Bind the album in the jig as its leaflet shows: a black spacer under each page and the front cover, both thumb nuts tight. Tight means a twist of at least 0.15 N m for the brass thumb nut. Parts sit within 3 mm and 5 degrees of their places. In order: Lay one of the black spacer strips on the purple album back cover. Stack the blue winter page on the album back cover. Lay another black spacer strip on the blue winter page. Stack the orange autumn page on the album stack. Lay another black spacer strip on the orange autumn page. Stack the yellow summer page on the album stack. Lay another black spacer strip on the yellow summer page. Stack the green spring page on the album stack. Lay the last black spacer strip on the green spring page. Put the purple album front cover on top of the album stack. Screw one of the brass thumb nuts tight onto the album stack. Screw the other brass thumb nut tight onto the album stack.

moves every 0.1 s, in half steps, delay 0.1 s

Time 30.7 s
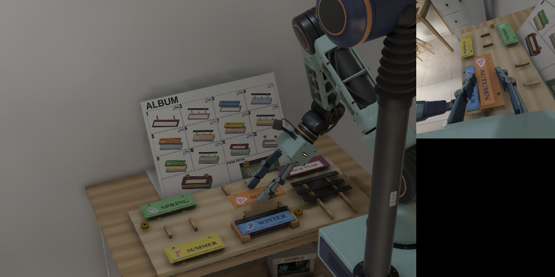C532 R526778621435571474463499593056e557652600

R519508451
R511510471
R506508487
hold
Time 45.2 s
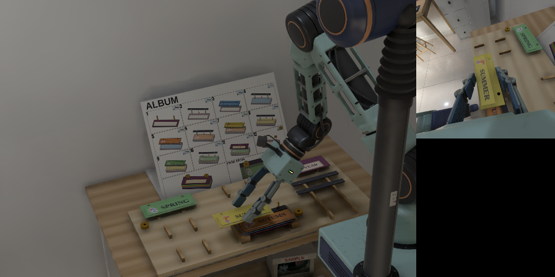C532 R519778608436573474462500593056e554647592

R561504531
R541508521
R521508511
R510506504
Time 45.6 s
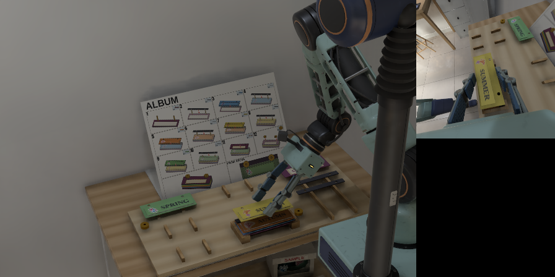C532 R529780613437573474462500593056e557650597

hold
R502502501
hold
hold
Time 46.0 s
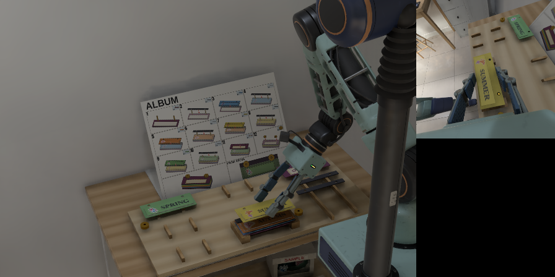C532 R529780613437573474462500593056e557650598

hold
R498504499
R498508499
R500510500
R502510501
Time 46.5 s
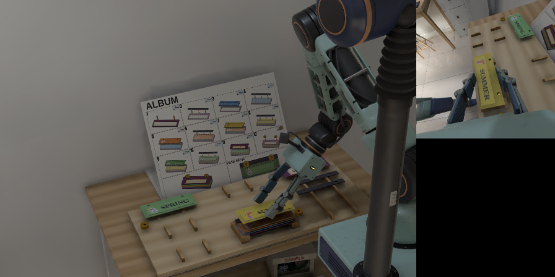C532 R529782613437573474462500593056e556651599

R500516500
R500520500
R500520500
R500518500
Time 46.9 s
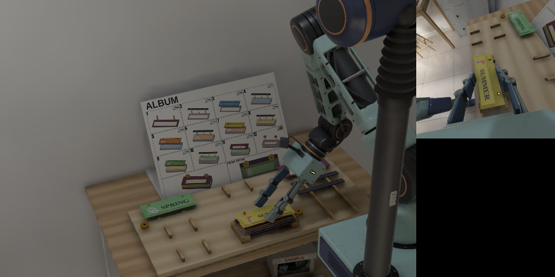C532 R529785613437573474462500593056e556654601

R500512500
hold
hold
hold
R500500500500500500510
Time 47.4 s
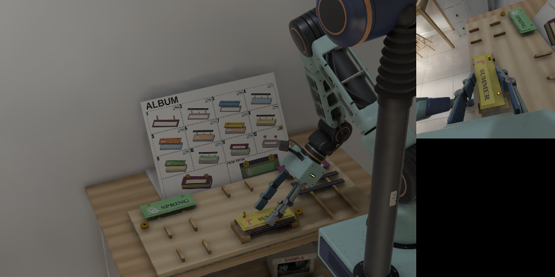C532 R529787613437573474462500593056e555655602

R500500500500500500507
hold
hold
R500494500
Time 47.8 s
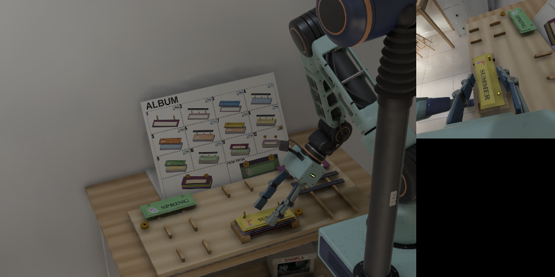C532 R529787613437573474462500593064e555655602

R500484500
R507472507500500500460
R520460517
R539464536e520486498
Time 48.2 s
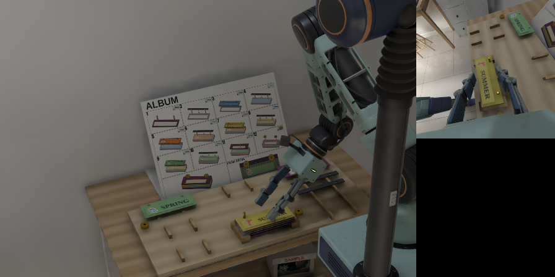C532 R531781615437573474462500593046e558651599

R560480555e522506521
R571494567
R577500570
R575500569
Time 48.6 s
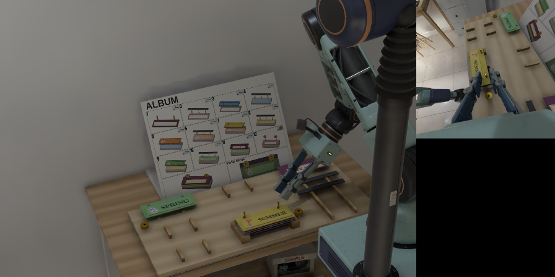C532 R547778630437573474462500593024e564654606

R577500570501502498500
R575506569e532536539
R573514565e530546543
R566526561
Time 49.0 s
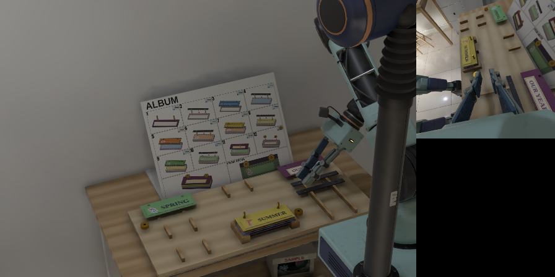C532 R562779643437573475463500593024e572662615

R553534550
R535532534
R522524521
R512512510
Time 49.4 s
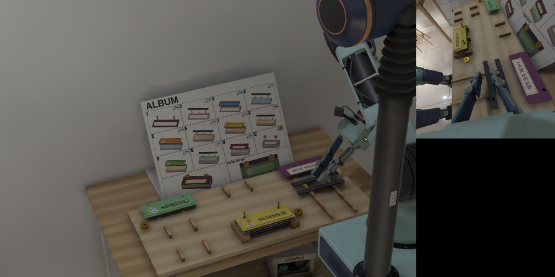C532 R571786652437573475463500593024e578671622

R504504505
R501502503
hold
hold
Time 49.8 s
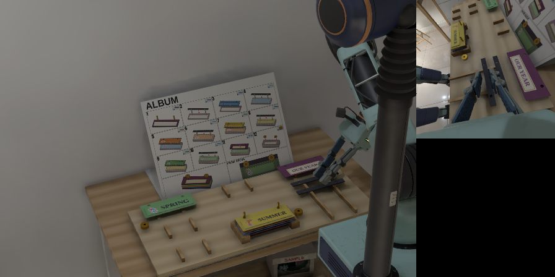C532 R571787652437574475463500593024e578672623

hold
R500510500
R498520499500498500500
R498526499
R500524500
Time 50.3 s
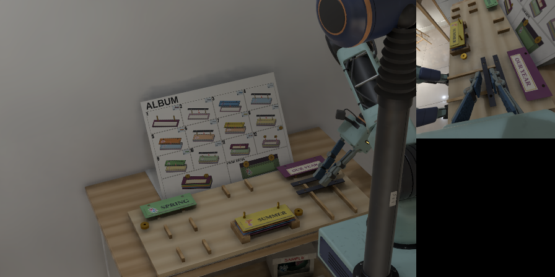C532 R571789652437574475462500593024e578674624

R500514500
hold
hold
R500500500498500499476
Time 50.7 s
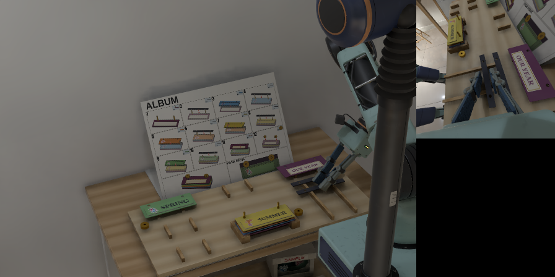C532 R571792652437574475462500593024e579675624

hold
hold
hold
hold
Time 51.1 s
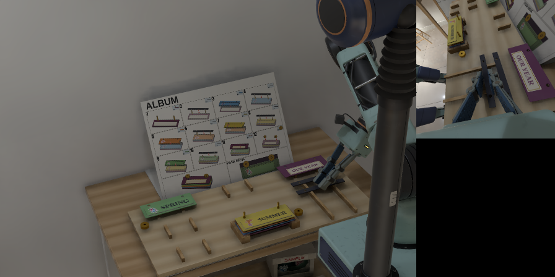C532 R571792652437574474462500593015e579676624

hold
hold
R500490500
R500476500
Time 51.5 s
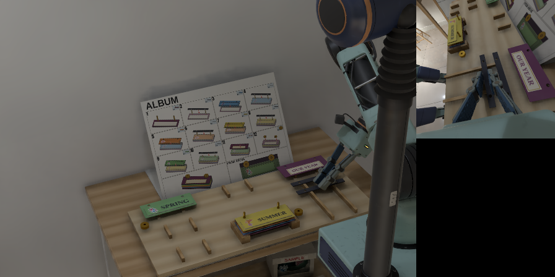C532 R571791652437574474462500593015e579675624

R497456498
R489440491e484454473
R463446472500500500500e469448464
R436462452e459448457
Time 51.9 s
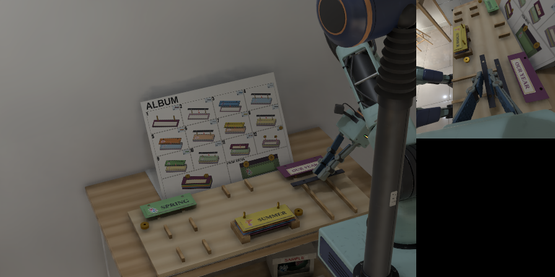C532 R567780650437574475463500593015e575666619

R422482441
R422496441
R420500440
R416500438e459470457
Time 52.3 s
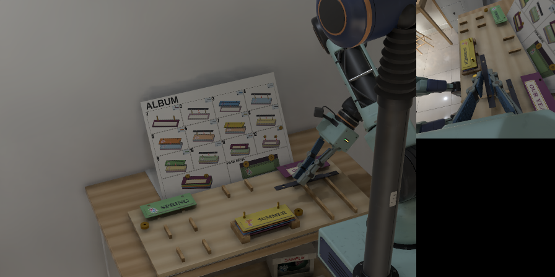C532 R550778636437574475462500593015e566657609

R418500436e457474456
R419500437500498500500
R428502445
R442504456
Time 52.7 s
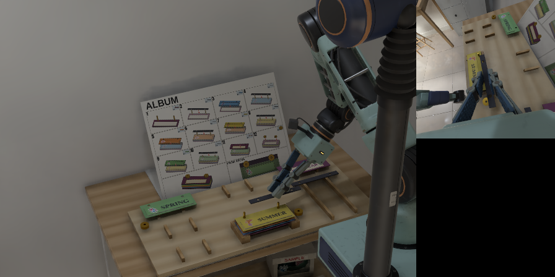C532 R533778623438574474462500592015e558652600

R462506471
R479508484
R491506492
R495502497
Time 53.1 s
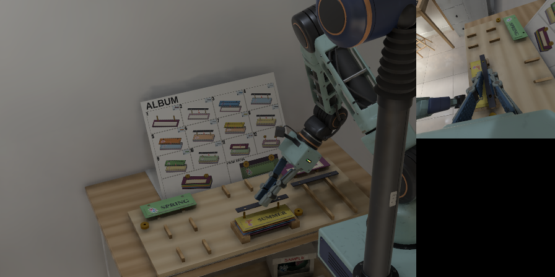C532 R527780618438574474462500592015e556651598

hold
hold
hold
R500504500
R501508498
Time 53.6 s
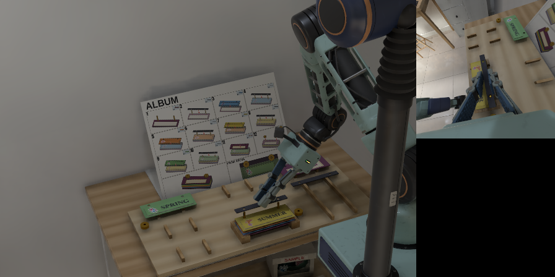C532 R527780618438574474462500592015e556651598

R501512498
R500516500
R500520500
R500522500
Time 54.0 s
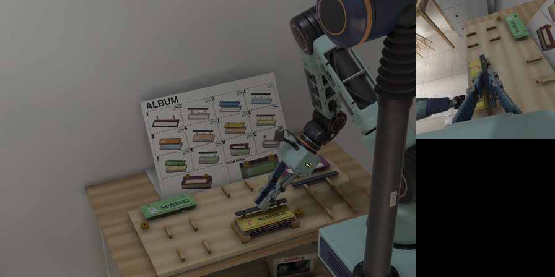C532 R527783618438574474462500592015e555654600

R500514500
R500506500
hold
hold
R500500500500500500510
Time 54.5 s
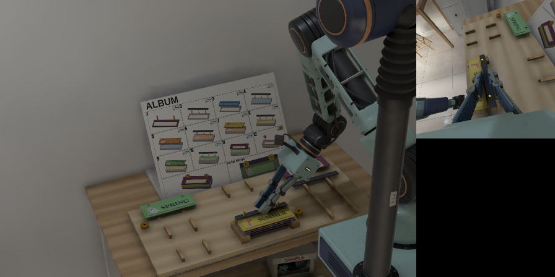C532 R527785618438574474462500592015e555655601

R500500500500500500507
hold
hold
R500498500
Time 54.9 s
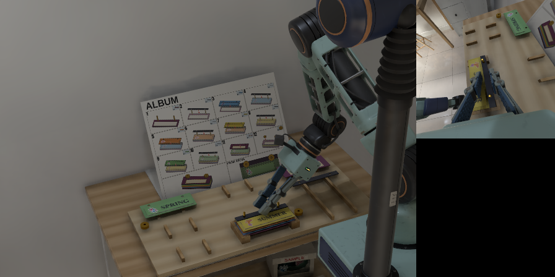C532 R527785618438574474462500592022e555655601

R497488501e495492490
R492476502500500500540
R471468508500500500540
R447468516499500502540
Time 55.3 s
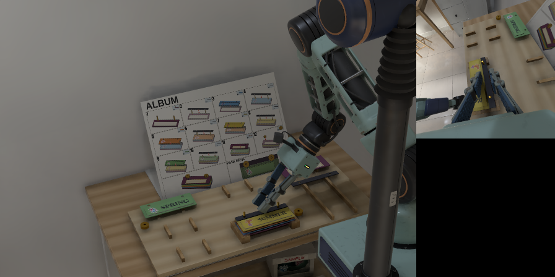C532 R525782618438574474462500592029e554652598

R418480524498500503533
R401494529
R395500531500502504500e464524494
R391498533
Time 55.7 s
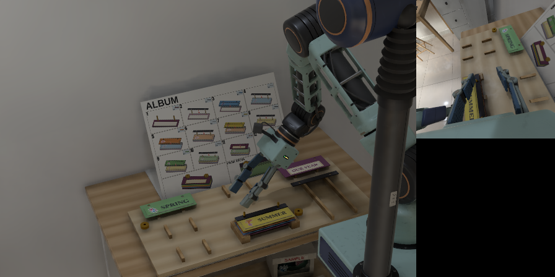C532 R507778624437572473462501592065e549655596

R394500530500502504500
R393502531500502504500
R394508532500502504500
R398514530e464550505
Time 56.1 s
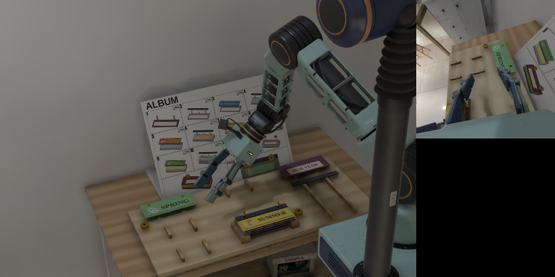C532 R484778631434570473462501593067e541663596

R413526525501502503500e465556506
R431536520
R454532513
R473520509
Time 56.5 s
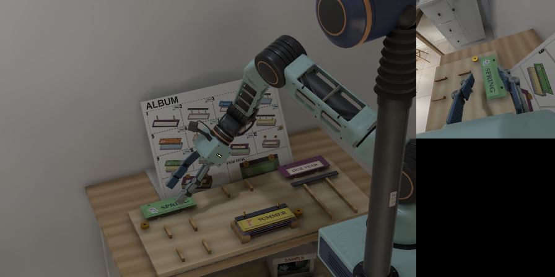C532 R466784635434570472462501593067e535674598

R490510505
R498504503
hold
hold
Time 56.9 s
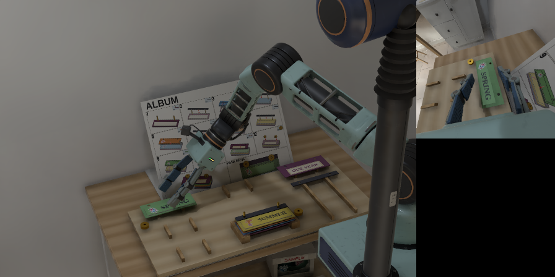C532 R463786636433569473463500593067e535676598

R499500502
hold
R500502500
R499510497
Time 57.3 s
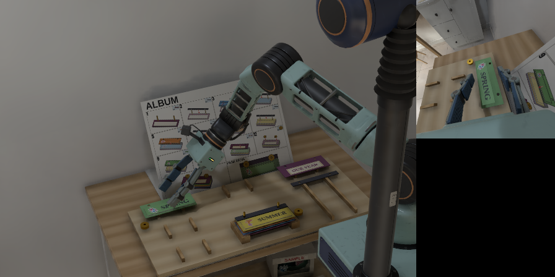C532 R463786636433569473463500593067e535676599

R499520497500498500500
R499524497
R501524498
R500512500
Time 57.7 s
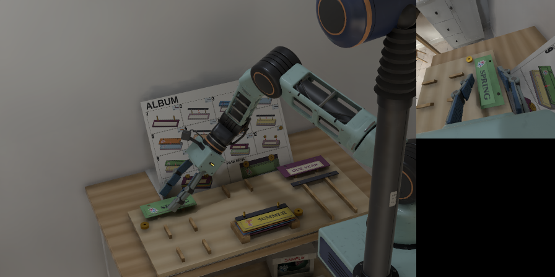C532 R463791636433569473462500593067e534679600

R500504500
hold
R500502500500500500460
R500502500500500500460
R500500500500500500460
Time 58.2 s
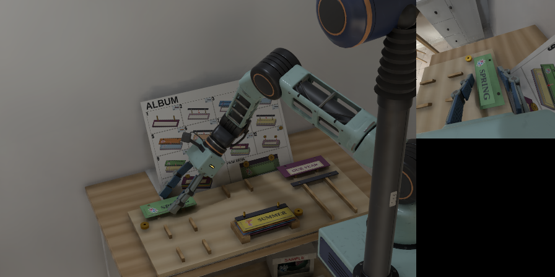C532 R463792636433569473462500593063e534680600

R500500500500500500460
R500500500500500500490
R500500500500500500490
R500494500500500500490
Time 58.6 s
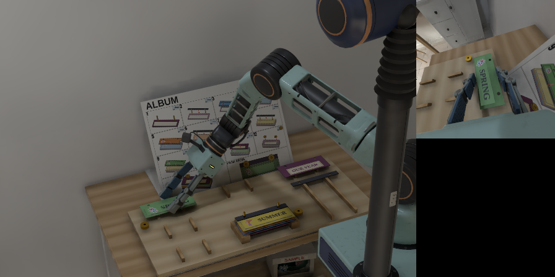C532 R463792636433569473462500593057e534680600

R500482500
R504464498
R509444496e506456480
R533442490
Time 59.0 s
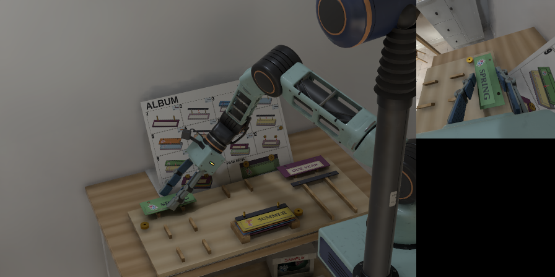C532 R464786636433569473462500593056e535674598

R564458477
R590478470
R597492467
R598498465e531466500
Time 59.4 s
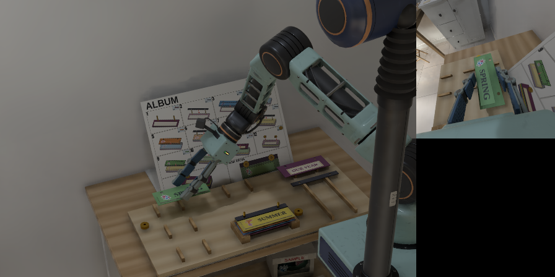C532 R481778630433569474463499593056e542661596

R601500464e528470501
R603500464e531472503
R602502465e533476507
R601502464e534482510
